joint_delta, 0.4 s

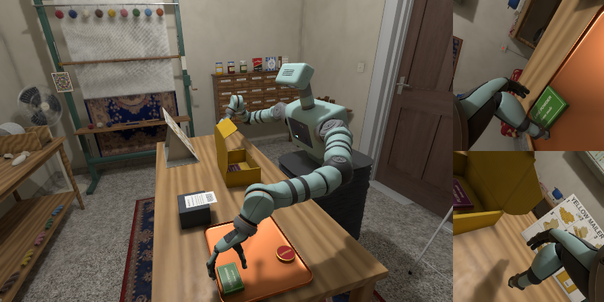R joints 44 68 5 132 109 -120 79, 485 -273 136, 0 1 -100, 98 21 1, 67, tips 12 0 104, 18 79 105, 4 80 105. L joints 75 74 -50 52 89 -59 11, 698 567 47, 2 26 -97, -100 -2 -3, 74, tips 12 4 104, 17 -83 105, 3 -82 105. Torso joints 111. Base. Camera 788 1000 576, -22 -90 -39, -96 26 -6

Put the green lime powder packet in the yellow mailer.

R500500500500500500500501t500500500i500500500m500500500 L473482499488481541490499t500500500i500500500m500500500 B500500500
